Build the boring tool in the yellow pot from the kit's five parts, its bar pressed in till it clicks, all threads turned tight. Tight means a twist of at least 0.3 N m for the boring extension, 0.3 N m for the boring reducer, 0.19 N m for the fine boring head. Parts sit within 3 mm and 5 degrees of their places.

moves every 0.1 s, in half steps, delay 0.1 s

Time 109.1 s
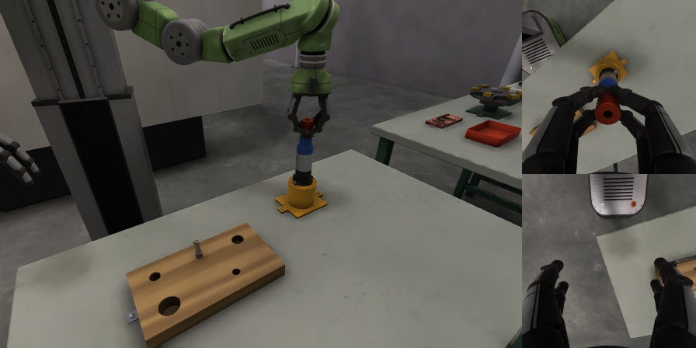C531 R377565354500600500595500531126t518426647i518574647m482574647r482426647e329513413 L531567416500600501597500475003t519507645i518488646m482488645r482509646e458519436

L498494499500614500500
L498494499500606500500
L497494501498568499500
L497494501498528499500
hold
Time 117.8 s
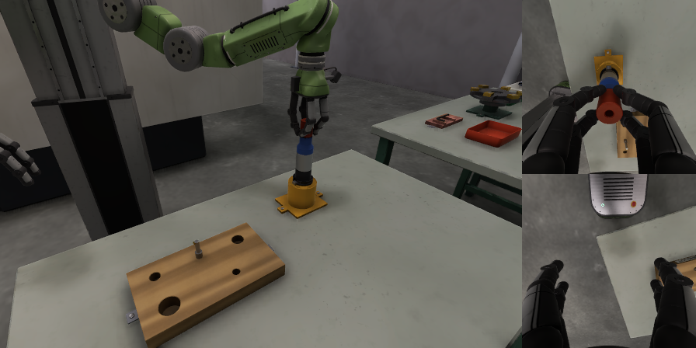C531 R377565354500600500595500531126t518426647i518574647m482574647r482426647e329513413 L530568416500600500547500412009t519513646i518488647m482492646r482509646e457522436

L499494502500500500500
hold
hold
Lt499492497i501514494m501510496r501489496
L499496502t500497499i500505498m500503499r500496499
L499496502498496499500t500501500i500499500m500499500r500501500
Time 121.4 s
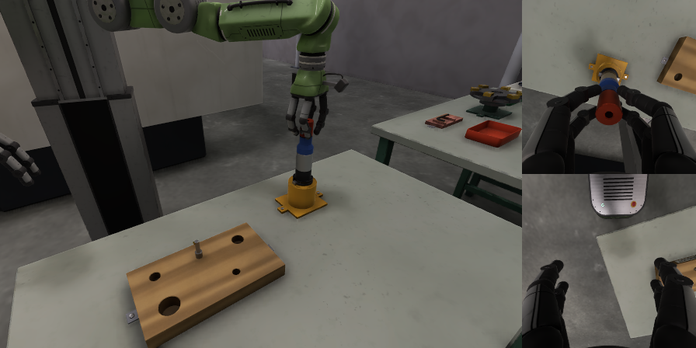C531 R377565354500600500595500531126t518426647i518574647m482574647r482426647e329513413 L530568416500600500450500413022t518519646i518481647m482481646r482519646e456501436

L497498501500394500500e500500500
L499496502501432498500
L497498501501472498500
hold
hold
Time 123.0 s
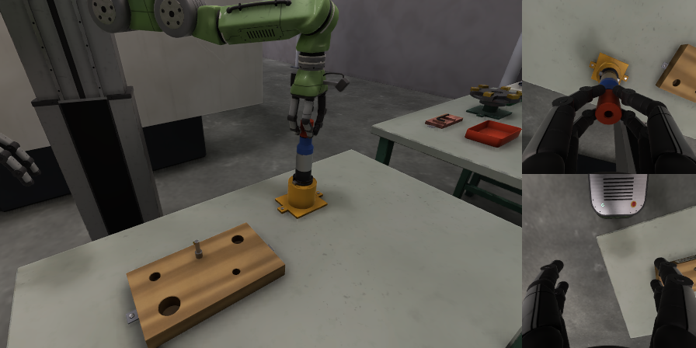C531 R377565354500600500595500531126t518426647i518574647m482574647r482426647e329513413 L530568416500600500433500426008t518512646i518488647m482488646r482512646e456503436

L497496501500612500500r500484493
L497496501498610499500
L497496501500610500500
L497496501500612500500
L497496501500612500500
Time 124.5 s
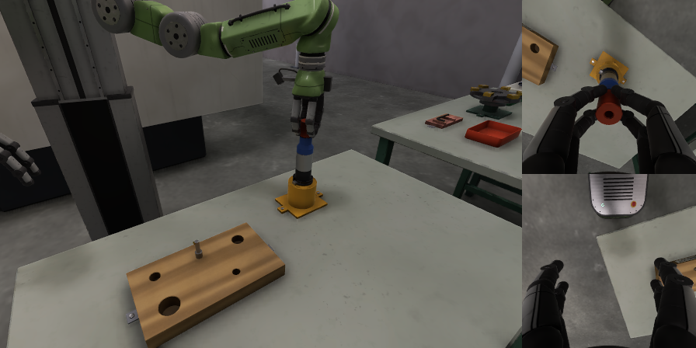C531 R377565354500600500595500531126t518426647i518574647m482574647r482426647e329513413 L530568416500600500551500586005t519510646i518489646m482489646r482510646e456514436

L497496501500598500500
L497496501500586500500
L497496501500572500500
L497496501500560500500
L497494501500546500500
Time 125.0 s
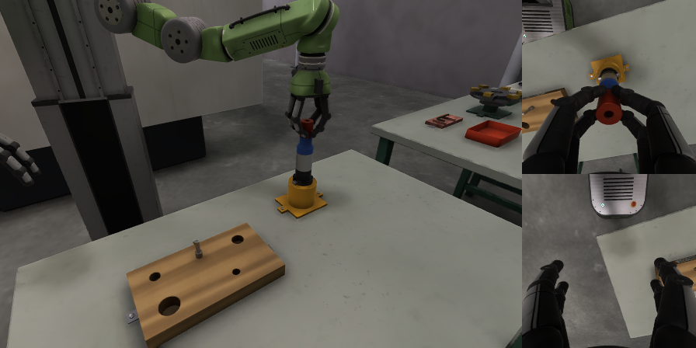C531 R377565354500600500595500531126t518426647i518574647m482574647r482426647e329513413 L530568416500600500598500521005t519510646i518489646m482490646r482510646e457517436

L497494501500538500500
L497496501498532499500
L497496501498528499500
L496494502500520500500
L497494501500512500500
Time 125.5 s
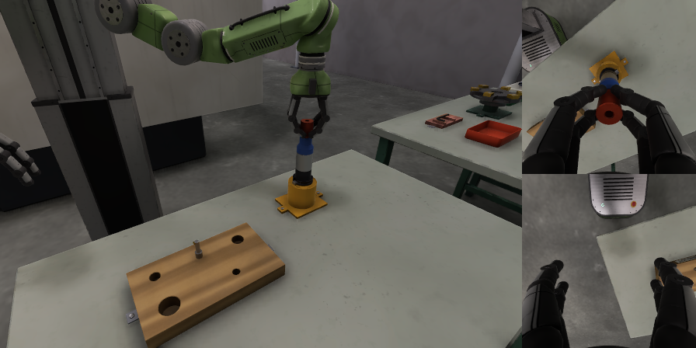C531 R377565354500600500595500531126t518426647i518574647m482574647r482426647e329513413 L530568416500600500600500494005t519509645i518489647m482491645r482511646e457518436

L497496501501508498500
L497494501501508498500
L497494501500508500500
L499496502500508500500
L499496502498508499500
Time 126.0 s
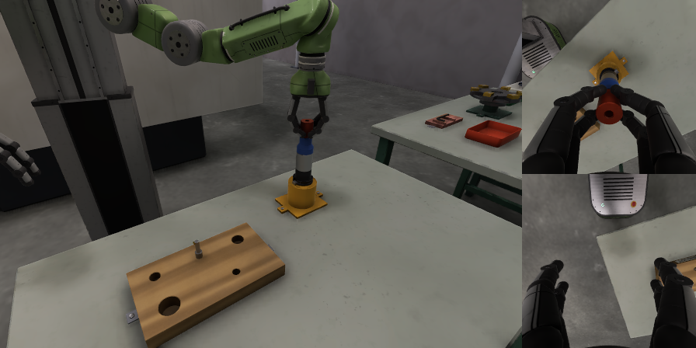C531 R377565354500600500595500531126t518426647i518574647m482574647r482426647e329513413 L530568416500600500599500488004t520509645i518489647m482491645r482510646e457518436

L496494502500508500500
L496494502500508500500
L499496502500508500500
L497494501500508500500
L496494502500508500500
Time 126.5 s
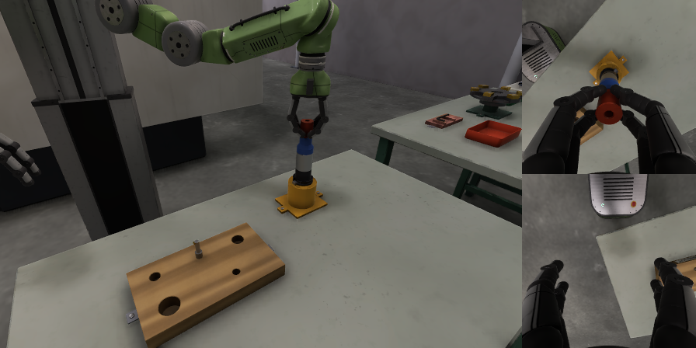C531 R377565354500600500595500531126t518426647i518574647m482574647r482426647e329513413 L530568416500600500598500482004t520509645i518489647m482491645r482511646e457519436

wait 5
L498492503
hold
hold
L496492502498510499500
L496492502498520499500t499490495i500518491m500513493r500484492
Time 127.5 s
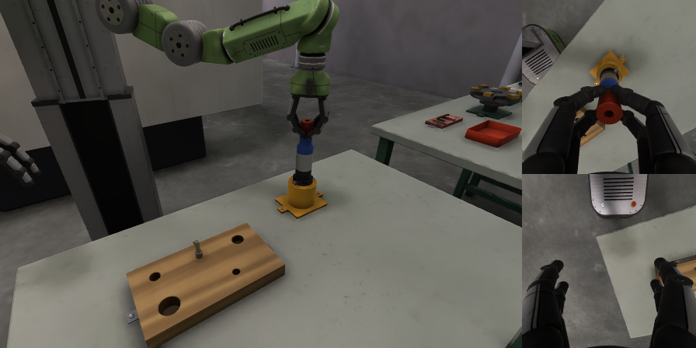C531 R378566353500600500595500531126t518426647i518574647m482574647r482426647e329513413 L530568416500600500598501480004t520509645i518489647m482491645r482511646e457519436

L498492503500524500500
L498492503501524498500
L496492502501524498500
L497492501500526500500
L499492502500526500500
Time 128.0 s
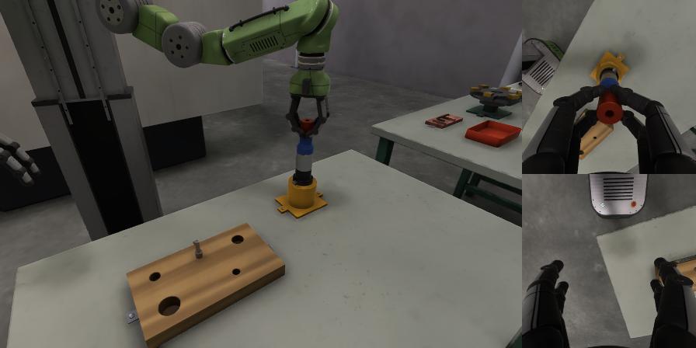C531 R377566353500600500595500531126t518426647i518574647m482574647r482426647e329513413 L530568416500600500592500461003t521508645i518488646m482494644r482510645e457519436

L499492502498526499500
L499492502498524499500
L499490502500524500500
L499490502500516500500
hold
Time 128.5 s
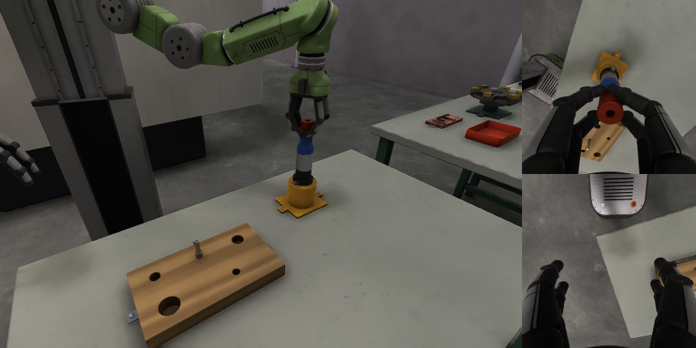C531 R378565354500600500595500531126t518426647i518574647m482574647r482426647e329513413 L530568416499600500583501444001t522504644i518488646m482497643r482509645e457520436

Li500520491m500509495r500484493
hold
L499490502499504497500t497493497i500522490m500510494r500482492
L499490502499512497500i500523490m500511494r500481492
L497492501500520500500t497493497i500524489m500512493r500481491
L497492501500524500500t497493497r500480491
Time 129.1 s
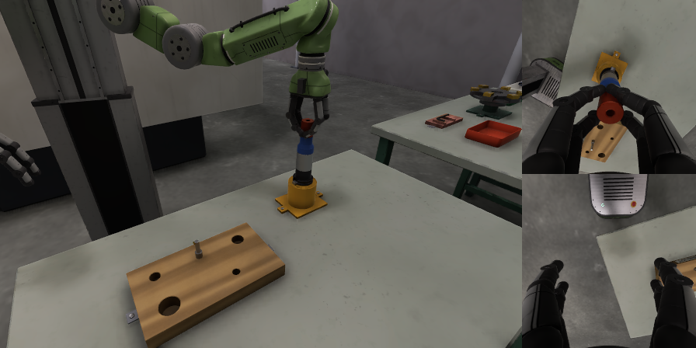C531 R378565353500600500595500531126t518426647i518574647m482574647r482426647e329513413 L530568416500600500580500440000t522502643i518488647m482497644r482509645e457520436

L499492502500524500500
hold
L498492503501508498500
hold
hold
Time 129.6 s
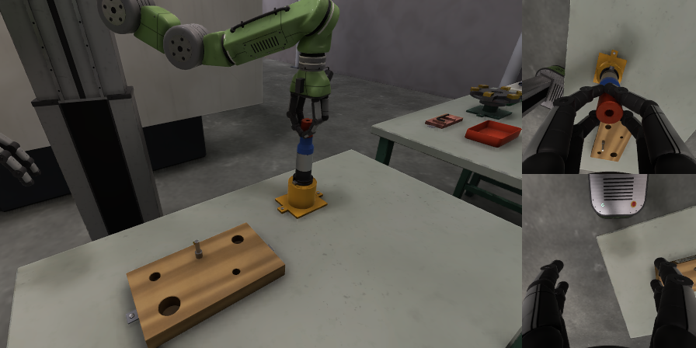C531 R377565353500600500595500531126t518426647i518574647m482574647r482426647e329513413 L530568416499600500572501431000t523500643i518487647m482498643r482509646e457521436

Lt496495497
L496494502t496500499i500517492m500504497r500487494
Lt496510502i500504497m500491501r500500499
Lt496518504i500494500m500483503r500509501
L498492503t496520504i500493500m500480503r500510501
L499488502t496523505i500492500m500477504
Lt495526505m500473505
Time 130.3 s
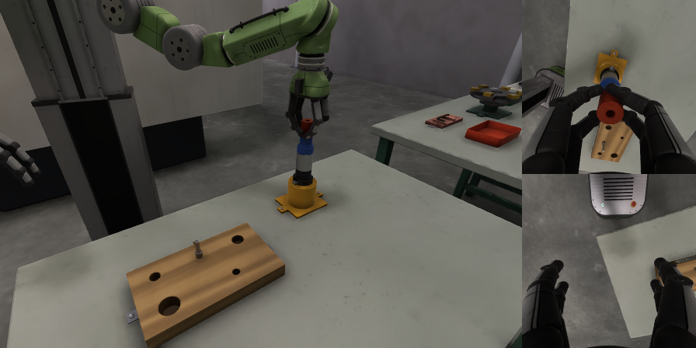C531 R378566354500600500595500531126t518426647i518574647m482574647r482426647e329513413 L530568416500600500573500431005t523504642i518482647m482498642r482517646e457521436

Lt495525505i500498500m500473505
Lt498503501m500489501
Lt500494500i500501500m500503500
Lt501491499m500509499
hold
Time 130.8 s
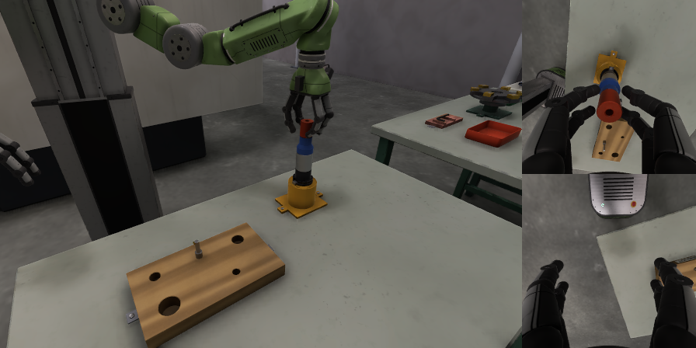C531 R378566354500600500595500531126t518426647i518574647m482574647r482426647e329513413 L530567416500600501571500430027t518523647i518479646m482475647r482520647e458520436

L494500501
L494502501t500499500
L497502501
hold
hold
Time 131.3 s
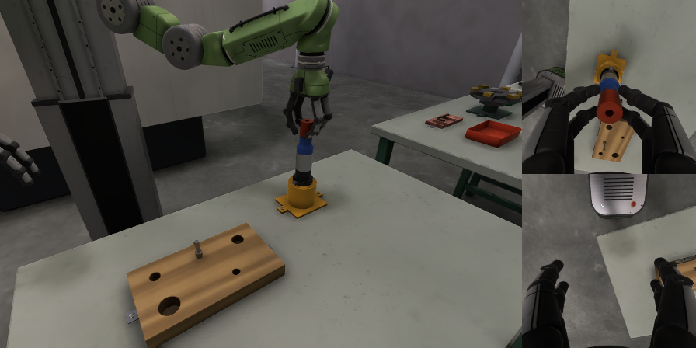C531 R377565354500600500595500531126t518426647i518574647m482574647r482426647e329513413 L530568416500600501571500430025t518520647i518479646m482479646r482520647e457521436

L497490501t500499500i500501500r500499500
L497480501t500497499i500503499m500503499r500496499
L497460501t500494498i500509498m500509498r500491497
L496442499t500499500i500501500m500501500r500499500
L488434492498498499500t500501501m500499501r500502501
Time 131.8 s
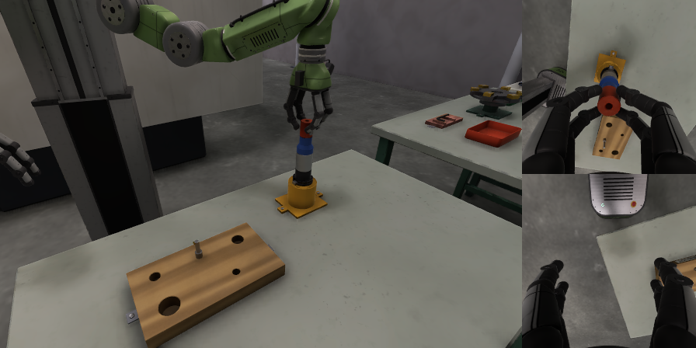C531 R377565354500600500595500531126t518426647i518574647m482574647r482426647e329513413 L530561416500600501571500430016t518516645i518484645m482484645r482514645e458517436

L476438482500496500500t500503501i500496501
L454460461499492502500i500498501
L437484443499490502500
L422512430499488502500
L418532425500488500500
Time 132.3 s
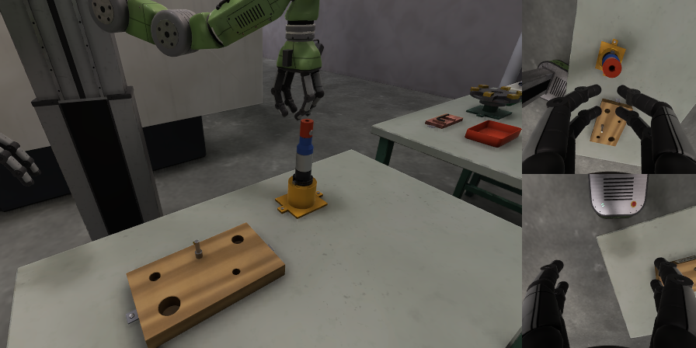C531 R377565354500600500595500531126t518426647i518574647m482574647r482426647e329513413 L518553404500600500576500435022t518519646i518481647m482481647r482518647e450513433

L418550425500486500500
L418560425499486502500
L421564428499486502500
L423568429499488502500
L424570430500488500500
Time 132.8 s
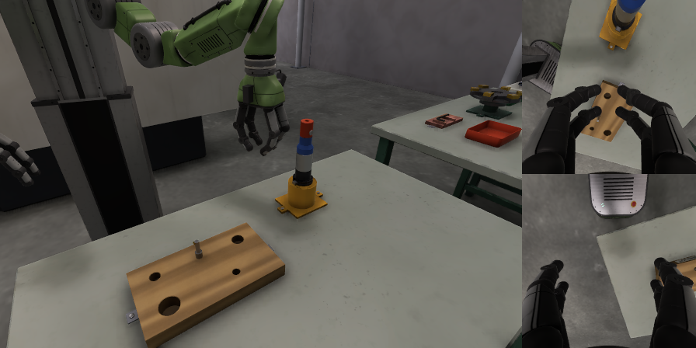C531 R377565354500600500595500531126t518426647i518574647m482574647r482426647e329513413 L498569385500600501583500445022t518519646i518481647m482481647r482518647e438520432

L423570431497488501500
L423570431497486501500
L422570430497486501500
L424568430498488499500
L426566431498490499500
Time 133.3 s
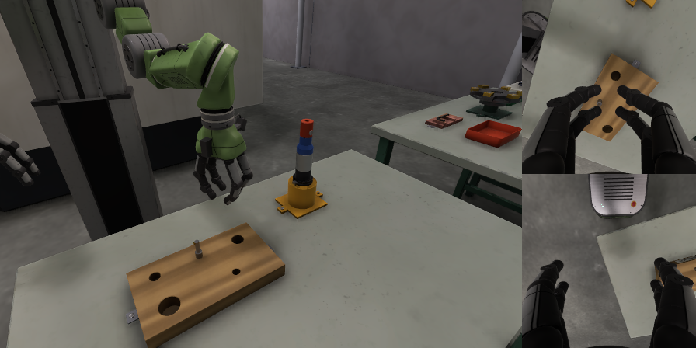C531 R377565354500600500595500531126t518426647i518574647m482574647r482426647e329513413 L478587367500600501589500455022t518519646i518481647m482481647r482518647e433526429

L433560438499492502500
L442552446499494502500
L457536459497496501500
L469524472
L481512485
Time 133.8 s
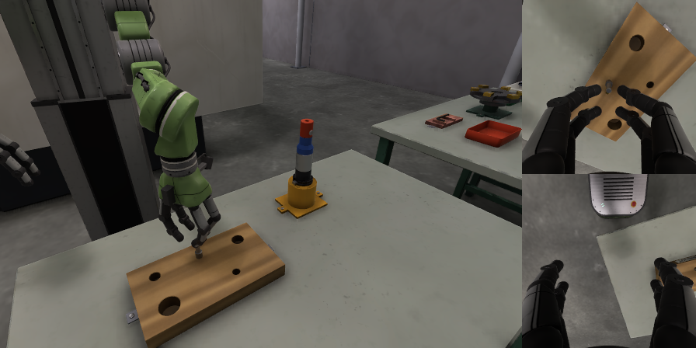C531 R377566353500600500595500531126t518426647i518574647m482574647r482426647e329513413 L465599354500600500591500459022t518519646i518481647m482481647r482518647e432527423

L491506496
hold
hold
L500498500
hold
hold
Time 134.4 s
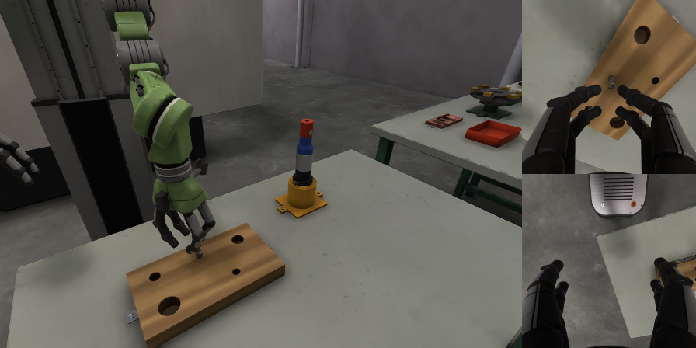C531 R377565354500600500595500531126t518426647i518574647m482574647r482426647e329513413 L464600353500600500591500459022t518519646i518481647m482481647r482518647e432528422

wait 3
L501498503
hold
hold
L499498502
hold
Re500490500 Lt500498500i500503500m500503500r500497500e502486497
L502504501t500495500i500506500m500505500r500494500
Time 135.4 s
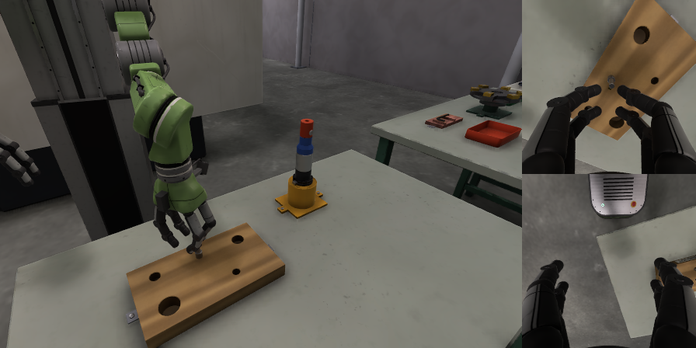C531 R377565353500600500595500531126t518426647i518574647m482574647r482426647e329512413 L465600353500600500591500459022t518519646i518481647m482481647r482518647e432527422

L503512499
L501530503t500495500i500506500m500505500r500494500
L503536499t500495500i500506500m500505500r500494500
L502536501t500495500i500506500m500505500r500494500
L501530503t500495500i500506500m500505500r500494500
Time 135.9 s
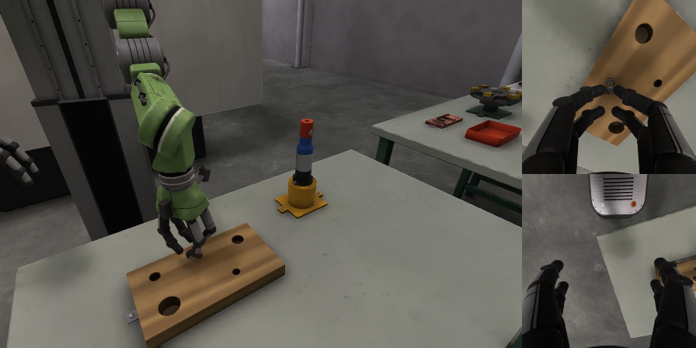C531 R377565353500600500595500531126t518426647i518574647m482574647r482426647e329512413 L465606353500600500591500459008t518512647i518489647m482488647r482510647e433527421

L499520502t500501500i500501500m500505500r500494500
L498512503i500501499m500505500
Lt500496498i500507497m500503498r500496498
L499502502t500489496i500514494m500510495r500489494
Lt500484494i500520491m500517491r500482490
